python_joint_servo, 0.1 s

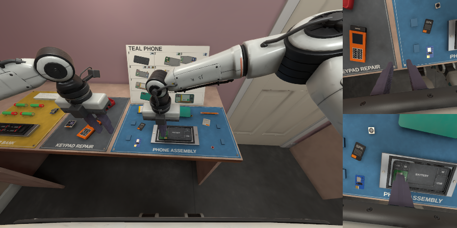R joints 105 2 -115 87 -72 67 -99, 428 36 31, 0 0 -100, -5 -100 0, 0. L joints 86 60 -80 116 91 -97 54, 403 261 96, 0 0 -100, -5 -100 0, 36. Torso joints 347. Base. Head 0 48. Camera 149 0 472, 67 0 -74, 0 -100 0
right.servo_j([1.835, 0.032, -2.014, 1.520, -1.261, 1.165, -1.726])
right.gripper.move(0.000)
left.servo_j([1.496, 1.039, -1.394, 2.032, 1.586, -1.693, 0.941])
left.gripper.move(0.036)
torso.move(0.347)
base.move(0.000, 0.000, 0.000)
head.move(0.001, 0.838)

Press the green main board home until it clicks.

right.servo_j([1.813, 0.025, -2.027, 1.506, -1.274, 1.152, -1.730])
left.servo_j([1.494, 1.037, -1.395, 2.026, 1.585, -1.692, 0.936])
